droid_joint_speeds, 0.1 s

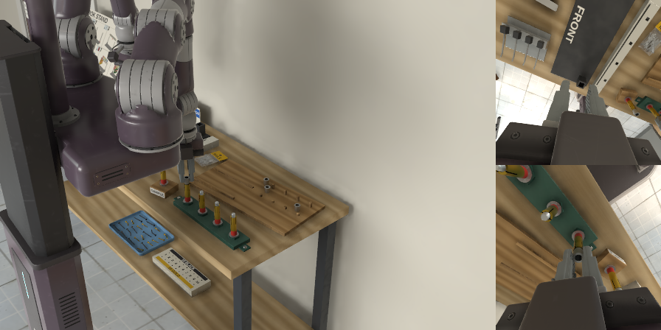R joints -49 67 4 108 126 0 38, 286 71 850, 0 0 -100, -91 41 0, 15. L joints 42 25 38 98 0 19 -22, 320 421 982, 0 0 -100, 34 -94 0, 27. Torso joints 844. Base. Camera -435 -1180 1749, 51 69 -52, 80 -60 0

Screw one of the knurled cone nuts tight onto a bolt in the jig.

[0.00, 0.00, 0.01, 0.00, -0.01, 0.00, -0.01, 0.68, 0.00, 0.00, 0.00, 0.00, 0.00, 0.00, 0.00, 0.71, 0.000, 0.000, 0.000, 0.00]
